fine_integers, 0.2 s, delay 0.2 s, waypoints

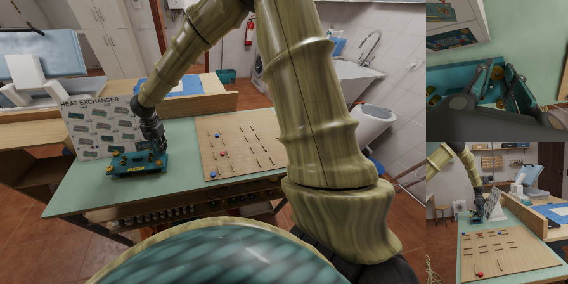R 653 62 84, 0 -1 -100, -58 -82 1, 24. Base. Head -19 46. Camera 126 -27 598, 66 -23 -71, -33 -94 0
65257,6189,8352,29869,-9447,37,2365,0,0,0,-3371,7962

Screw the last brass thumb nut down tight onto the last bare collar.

65274,6201,8332,29870,-9422,35,3279,26,18,-1,-3254,7904
